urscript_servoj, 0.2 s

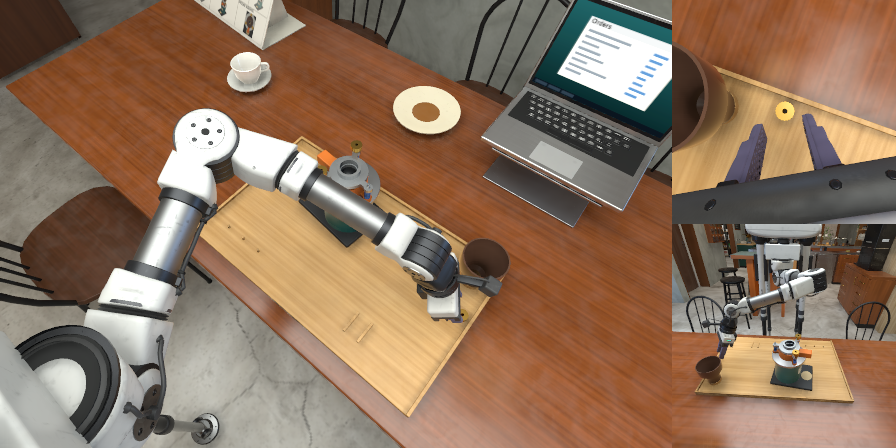R joints -31 101 103 112 95 51 -26, 711 -263 803, 22 -37 -90, -85 -53 1, 40. Torso joints 556. Base. Camera 385 -250 1537, 38 34 -86, 64 -77 -2
servoj([-0.5433, 1.7671, 1.7913, 1.9597, 1.6607, 0.8822, -0.4552])
rq_move(162)
set_torso([0.556])
set_base([0.000, 0.000, 0.0000])

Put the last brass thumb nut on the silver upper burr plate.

servoj([-0.5331, 1.7612, 1.8064, 1.9652, 1.6976, 0.8722, -0.4975])
